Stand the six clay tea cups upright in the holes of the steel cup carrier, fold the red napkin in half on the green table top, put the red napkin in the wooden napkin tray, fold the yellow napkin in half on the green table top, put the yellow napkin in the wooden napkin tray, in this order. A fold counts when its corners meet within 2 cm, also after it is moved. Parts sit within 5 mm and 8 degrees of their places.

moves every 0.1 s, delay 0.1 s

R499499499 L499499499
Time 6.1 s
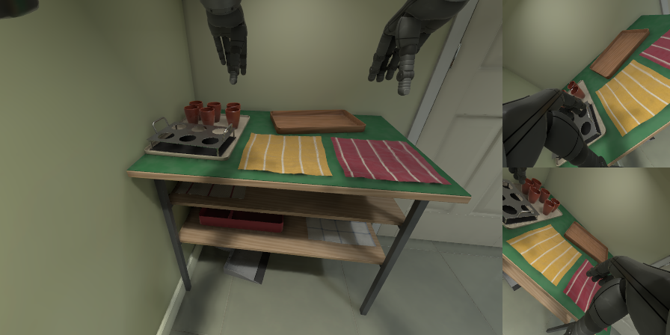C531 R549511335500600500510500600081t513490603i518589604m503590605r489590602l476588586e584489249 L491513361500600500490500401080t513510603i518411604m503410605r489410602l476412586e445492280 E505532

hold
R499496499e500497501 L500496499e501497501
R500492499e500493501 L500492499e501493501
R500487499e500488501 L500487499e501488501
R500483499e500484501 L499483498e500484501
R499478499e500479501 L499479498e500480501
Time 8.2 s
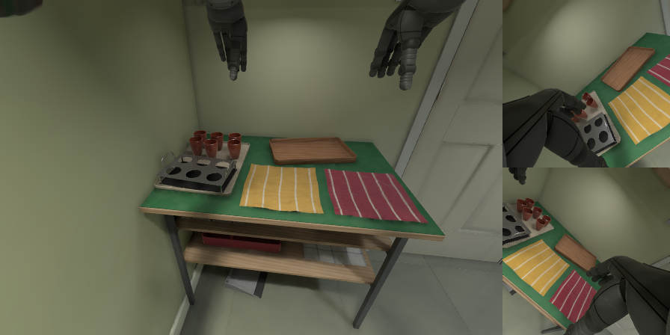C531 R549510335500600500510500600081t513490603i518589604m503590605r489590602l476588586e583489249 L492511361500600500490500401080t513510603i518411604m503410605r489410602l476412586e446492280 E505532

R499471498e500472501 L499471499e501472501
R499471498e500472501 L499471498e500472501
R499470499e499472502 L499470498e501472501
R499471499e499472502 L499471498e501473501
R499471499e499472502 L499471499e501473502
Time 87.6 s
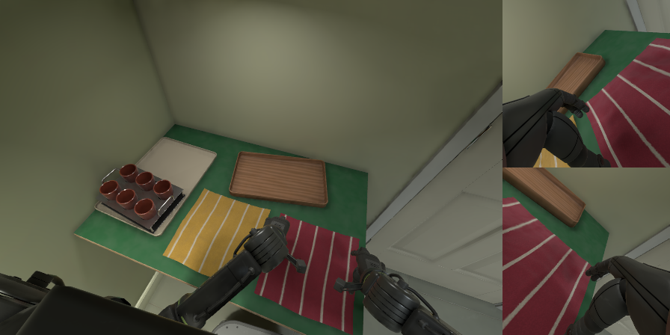C549 R566653291500600502539498592081t513489603i520589604m505590605r491533556l482533550e607597212 L517648311501600502462502408069t512502605i520420606m505420605r492466555l482467550e446624249 E514550

hold
hold
hold
R500503499t500502501i500495501m500498500 L501507499t500498500i500501500m500502500
R500507499500499500500t500507501i500489501m500492500 L501515498t500496500i500504500m500504500
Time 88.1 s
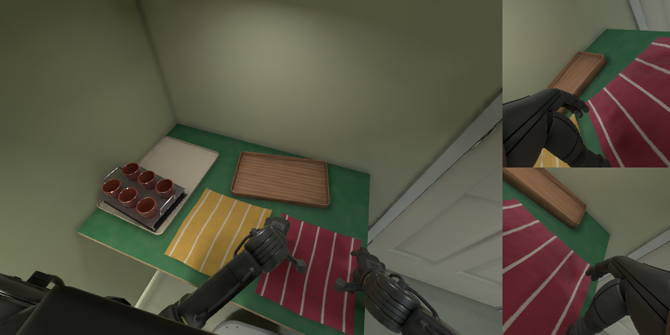C549 R567653291500600502539498592081t513489603i520589604m505590605r491533556l482533550e607596212 L518648311501600502462502408069t512502605i520420606m505420605r492466555l482467550e447624249 E514550

R500514498t500511501i500488501m500488500 L501527497500499500500t500496500m500504500
R501519498500499499500t500507501i500495500m500489500 L501534496t500497500i500501500m500502500
R501522498500499499500t500505500i500497500m500495500 L501534497t501485500i499506500m500508499r500500498l500500498
R501521499t500501500i501500500m500499500 L500529498t500496500i500501500m500502500r500501500l501500500
R500515499t500511501i500495500m500496500r500501499l500500499 L500518498t500486499i500507500m500507499r500500499l500500499
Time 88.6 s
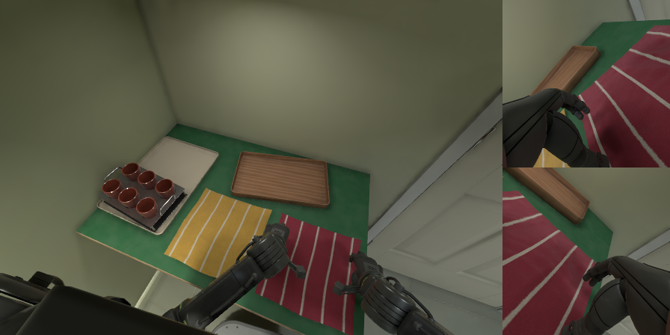C549 R567659290501600502538498593066t513499605i520577605m505577605r491533556l482533550e606598211 L518658310500600501463501407057t513495605i520424606m505425605r492466555l482467550e446624247 E514550

R499508499t500501500i500499500m500498500r500501500 L499509499t499507500i500498500m500496501r500500501l500500501
Rt500508500i500496500m500495500r500500499 L499503499t500508500
Rt501519498i499491500m500490499r500500498l500500498
Rt500498500i500501500m500501500r500500501l500500501 L499500499
Rr500500501l500500501
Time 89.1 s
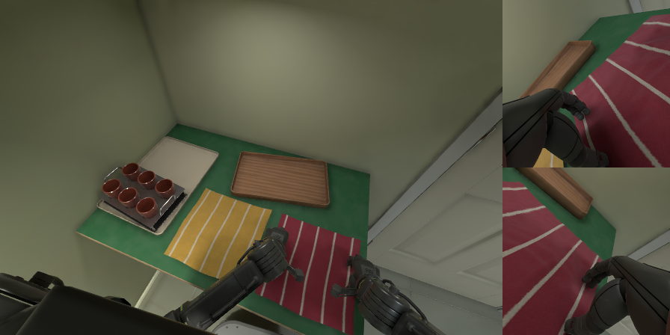C549 R567663290501600502537498593043t513514605i519570606m505569605r492534554l482533549e605599211 L518663310500600502463502407059t513496605i520425606m505424606r492466555l482467550e446624247 E514550

Rt499488500
Rt499492499
Rt500497499
R498499499t500499500
Rt500501500
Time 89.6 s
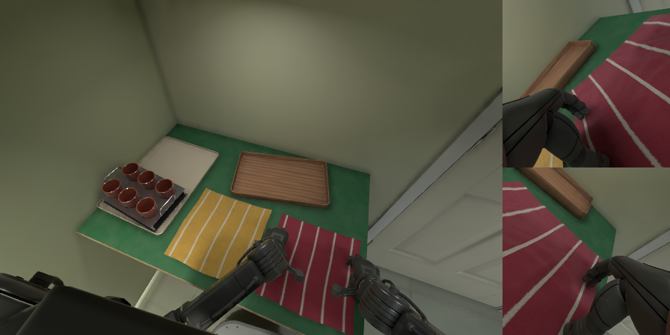C549 R567663290501600502537498593061t512502604i520575606m505575605r492534556l482533550e605599211 L518663310500600502463502407060t513497605i520425606m505424606r492466555l482467550e446624246 E514550

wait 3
R499501500 L499501499
R499502500 L499502499
R499503500 L499503499
R499503499 L499504499t500499500i500499500
Lt500492500i500503500m500504499r500500499l500500499
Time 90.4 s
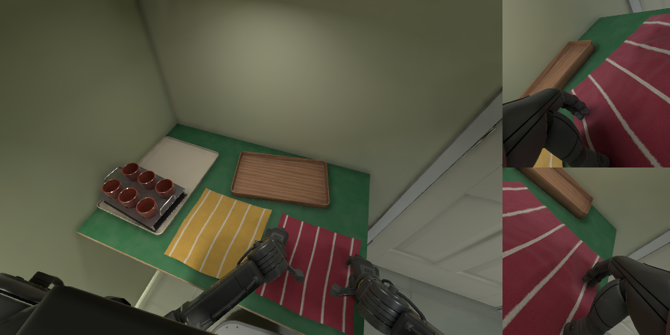C549 R567663290501600502537498593060t512503604i520575606m505575605r492534556l482533550e605599211 L519663310501600502463502407060t513497605i520425606m505424606r492466555l482467550e446624247 E514550

L499503500t501485500i500507500m500508499r500500497l501500498
Rt501500500 Lt501482499i500508500m500509499
Lt501485499l501500498
Lt501488500r500500498l500500498
Lt500491499i500502499m500502500r500500498l500500498
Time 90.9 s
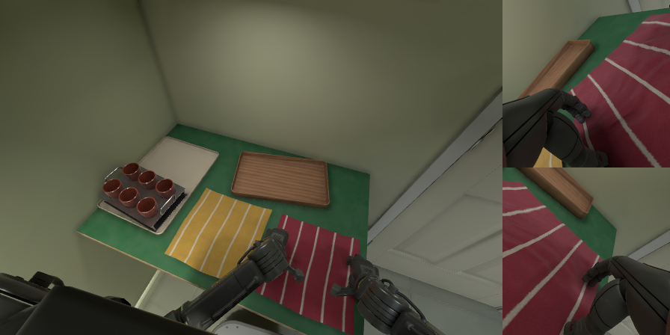C549 R567663291501600501537498593060t512504604i520575606m505576605r492534556l482533550e605599212 L519663310500600501463501407047t513492605i520432606m505433605r492466553l483467548e446624247 E514550

Lt500493499m500501500r500500498l500500498
Lt500494500r500499498l500499499
Lr499499499
L499502501t500494500i500499500r499499501l500500501
Rt501503500i500498500m500497500 Lt500493500r500500502
Rt500506500i500496500m500495500 Lt501488499i500502500m500503500r500500501
Lt501485499i500504500m500504500r500499498l500499499
R500502500t500507500i500496500m500495500 L499503501r500500498l500499498
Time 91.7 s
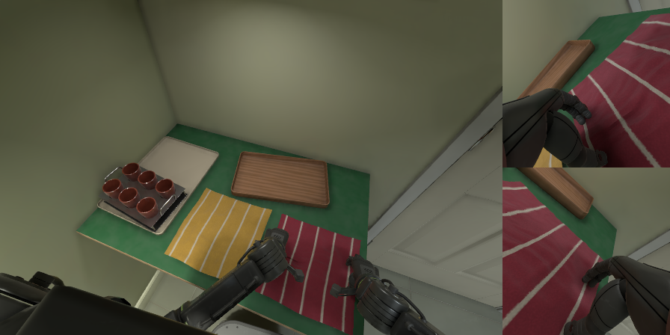C549 R567663291501600501537498593057t512504604i520572606m505574605r492534556l482533550e605599212 L519663310500600501463501407043t513491604i519435605m505436605r492465551l482466546e446624247 E514550

R500502500i500496500m500495500 Lt501486499i500504500m500503500r500500498
R500500501500500500500i500496500m500495500 L500500501500500500500t500499500i500501500m500501500r500501506l501501505
Rt500502500i500495500m500495500 Li500504500m500504500r500501506
Ri500495500m500495500 Lt500501500
Ri500495500m500495500 Lm500504500
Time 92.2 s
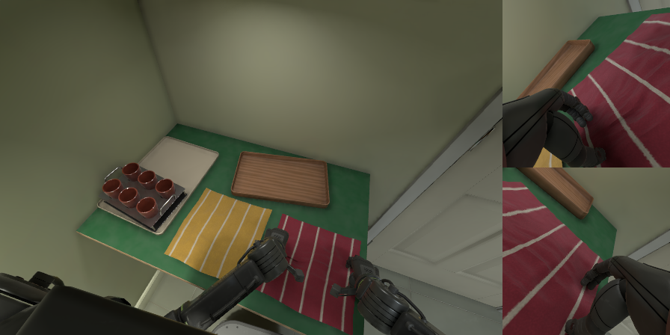C549 R567663290501600501537499593050t512506604i520566606m505569605r492534556l482533550e605599211 L519663310500600500463501407037t513490604i519440605m505441605r492466555l482467550e446624247 E514550

Ri500495500m500495500 Lt500499500i500503500m500504500
Ri500494500m500495500 Li500503500
Ri500494500m500495500 Li500503500m500504500
Ri500493500m500495500 Li500503500m500504500
R499501499i500493499m500495500 L499501499i500503500
